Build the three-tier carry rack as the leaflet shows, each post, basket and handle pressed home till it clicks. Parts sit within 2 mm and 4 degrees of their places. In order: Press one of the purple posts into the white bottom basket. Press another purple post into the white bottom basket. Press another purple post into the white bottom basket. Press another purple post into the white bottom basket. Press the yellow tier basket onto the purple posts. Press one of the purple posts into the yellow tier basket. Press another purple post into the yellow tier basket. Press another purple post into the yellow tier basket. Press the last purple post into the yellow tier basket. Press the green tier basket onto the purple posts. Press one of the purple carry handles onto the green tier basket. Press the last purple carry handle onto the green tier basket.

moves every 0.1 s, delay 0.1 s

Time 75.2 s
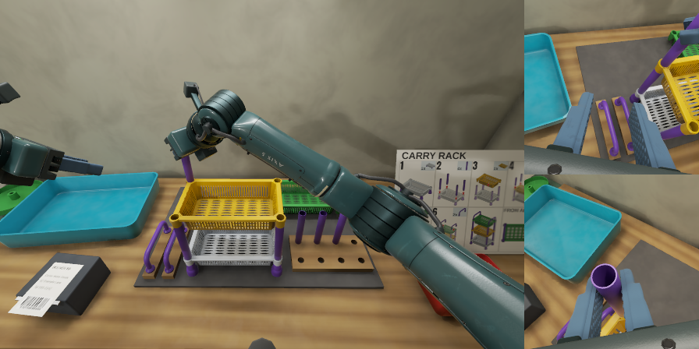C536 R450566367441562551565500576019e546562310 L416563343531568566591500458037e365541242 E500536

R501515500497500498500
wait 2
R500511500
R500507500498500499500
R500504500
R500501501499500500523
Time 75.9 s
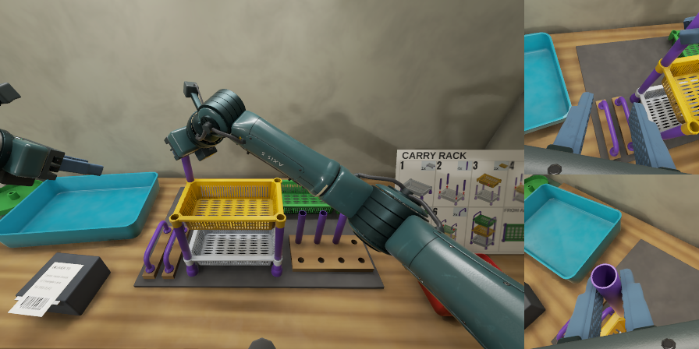C536 R450566367441562551565500576019e546562310 L416563343531568566591500458037e365541241 E500536

hold
R500501500
hold
hold
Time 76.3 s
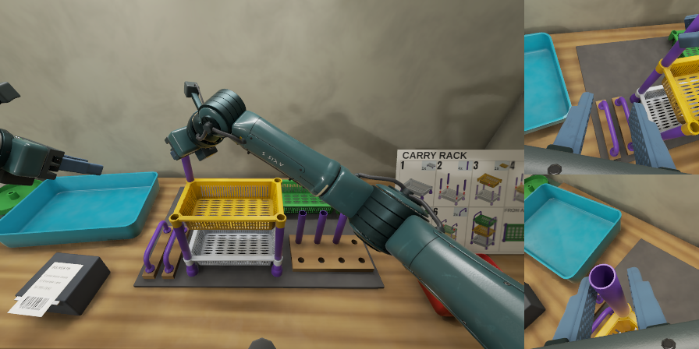C536 R450566367441563551565500576037e546562309 L416563343531568566591500458037e365541241 E500536

hold
R501498500
R503492498
R506485495
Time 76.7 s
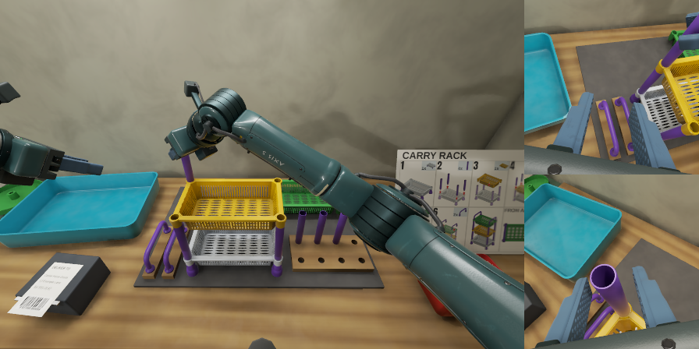C536 R451566367441563551565500576042e546561309 L416563343531568566591500458037e365541241 E500536

R509476493
R513472492
R524477491500501500500
R535487491
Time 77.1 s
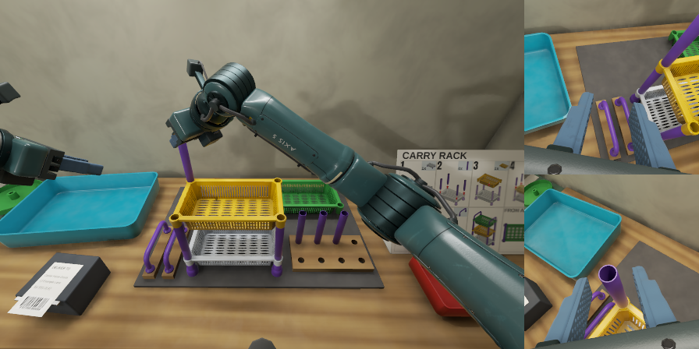C536 R456555364441563551565500576042e549557311 L416563343531568566591500458037e365541241 E500536

R544495493499502500500e533510498
R548500493499502499500
R550503493500502499500
R551504493500502499500
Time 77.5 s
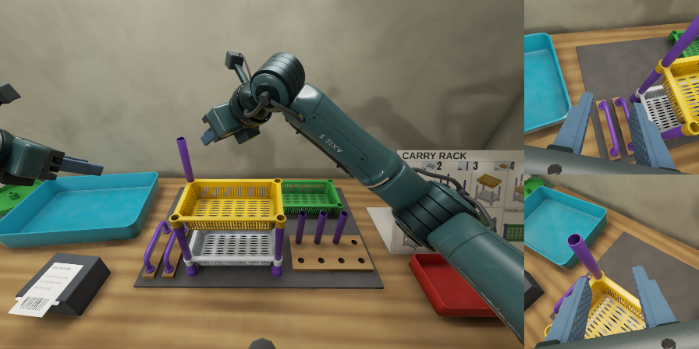C536 R473553361443563552568500574042e564561310 L416564343531568566591500458037e365541241 E500536

R551505493499502500500
R550506493499502500500
R550508493499502499500
R550509493499502499500
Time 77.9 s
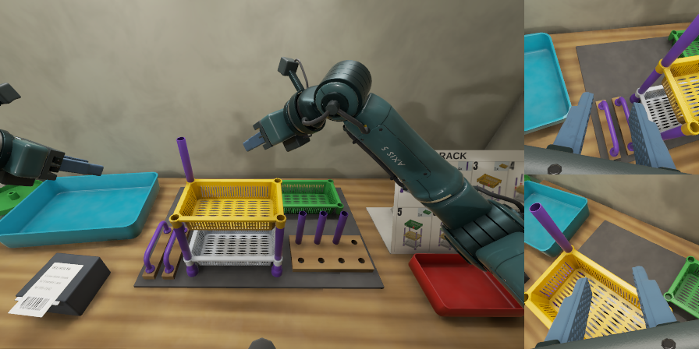C536 R498555357445563554570500571042e582565305 L416564343531568566591500458037e365541241 E500536

R550511493499503499500
R550513493
R549515493500502500500
R548516493500502500500
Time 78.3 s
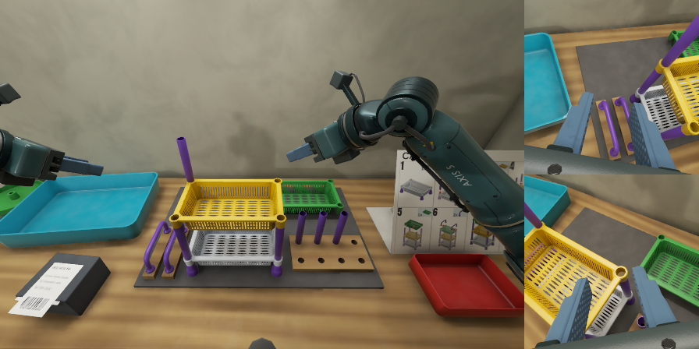C536 R521560354447564556573500569042e600569294 L416564343531568566591500458037e365541241 E500536

R546519494499502499500
R544523494499502499500e529506462
R542528494500502499500
R539532494500502499500
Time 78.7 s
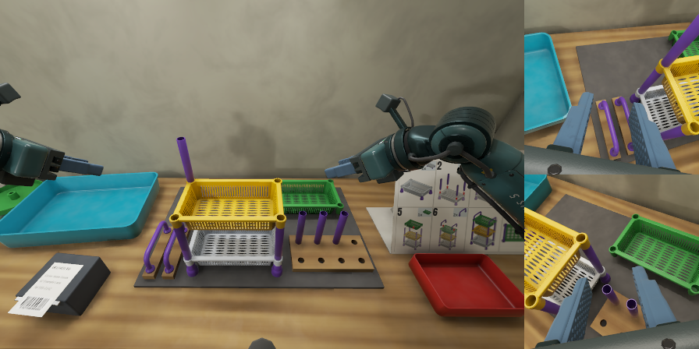C536 R539568352449565557575500567042e615571277 L416564343531568566591500458037e365541241 E500536

R534536495
R528541496500501500500
R521545497
R515547498500501500500
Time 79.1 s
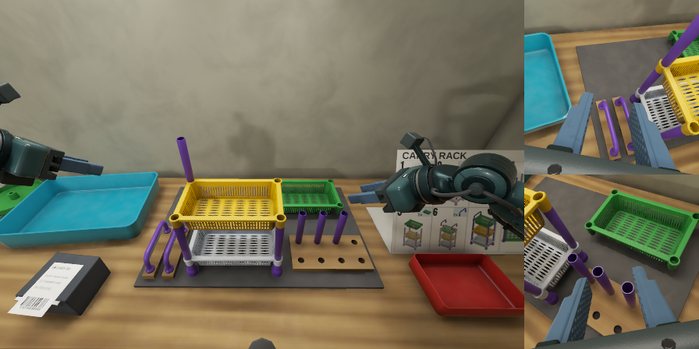C536 R555586349451565558576500565042e624571260 L416563343531568566591500458037e365541241 E500536

R507546500
R501543502
R497531505
R495518506
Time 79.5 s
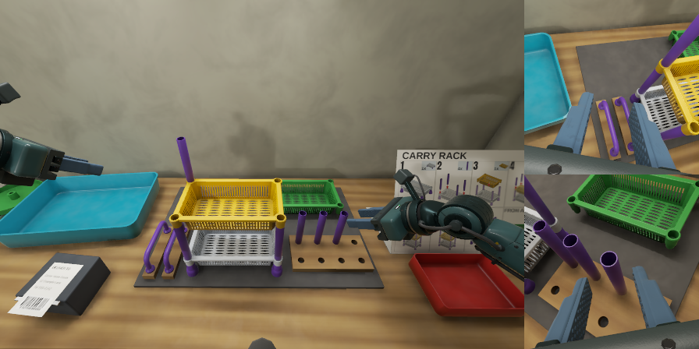C536 R558606350451565558577500564042e625575254 L416563343531568566591500458037e365541241 E500536

R496508504
hold
hold
hold
hold
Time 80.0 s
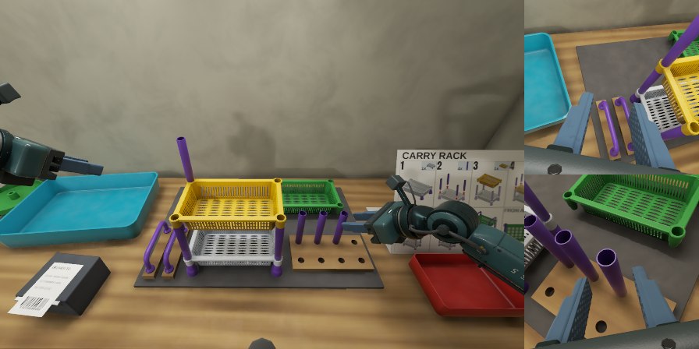C536 R556609351451565559577500564042e622578255 L416563343531568566591500458037e365541241 E500536

R498503503
R495507506
R492511510
R491513512
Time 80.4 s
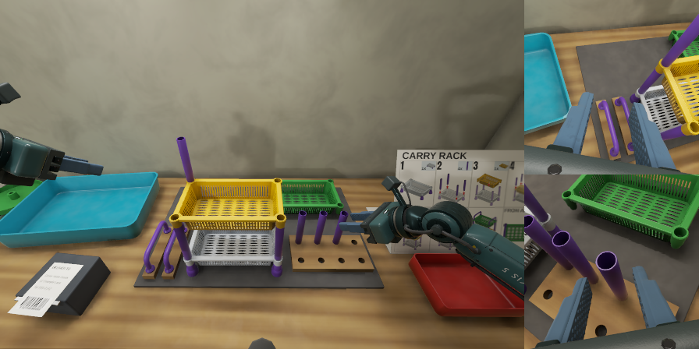C536 R555611353451565558577500564042e621580256 L416563343531568566591500458037e365541241 E500536

R492511510
R494507506
R498503503
R500501501
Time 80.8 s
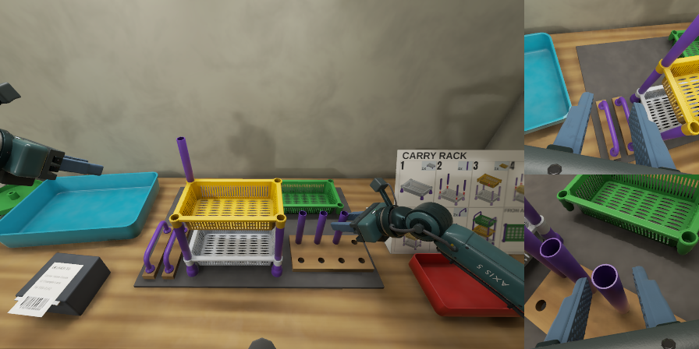C536 R552615357451565558577500564042e617584260 L416563343531568566591500458037e365541241 E500536

hold
R500500500500500500468
hold
hold
hold
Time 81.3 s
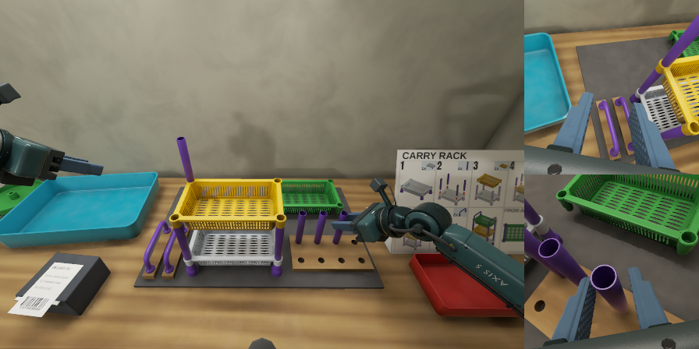C536 R552615357451565558577500564029e617584260 L416563343531568566591500458037e365541241 E500536

hold
hold
hold
hold
R500492500
